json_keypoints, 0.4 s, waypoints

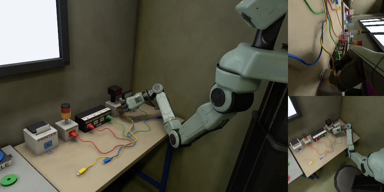R 576 -395 53, 71 -27 -65, 42 90 8, 0, tips 26 45 146, 21 75 151, 8 54 76, -13 51 67. Base. Camera 283 722 666, 14 -91 -40, -98 -19 10
{"arm": {"points": [490.7, -362.2, 130.7, 571.7, -404.2, 52.1, 580.3, -385.7, 53.7], "thumb": [26.0, 44.8, 146.2], "index": [21.2, 74.8, 150.9], "middle": [8.1, 53.8, 75.6], "ring": [-13.4, 51.4, 67.1]}, "base": [0.0, 0.0, 0.000]}

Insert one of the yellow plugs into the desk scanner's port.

{"arm": {"points": [492.9, -363.8, 127.3, 573.3, -408.1, 49.2, 583.2, -387.2, 50.9], "thumb": [25.3, 42.3, 147.1], "index": [21.4, 74.0, 151.0], "middle": [8.1, 53.9, 75.6], "ring": [-13.4, 51.5, 67.1]}, "base": [0.6, 0.0, 0.001]}
